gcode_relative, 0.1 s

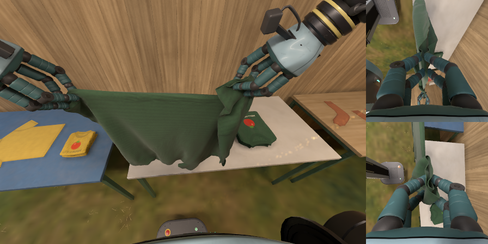R 378 -177 672, 25 43 -87, 97 -6 25, 0, tips 19 -1 131, 19 11 132, -19 8 132, -19 -8 132. L 377 233 672, 25 -43 -87, 97 6 25, 0, tips 19 0 129, 19 -12 133, -19 -7 132, -19 4 131. Base. Head -5 48. Camera 129 -6 838, 67 -6 -74, -9 -100 0

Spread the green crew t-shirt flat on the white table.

T1 G91 G1 X0.8 Y-0.2 Z-0.2 A0.0 B0.0 C0.0 S0.3
T2 G91 G1 X0.8 Y-0.2 Z-0.2
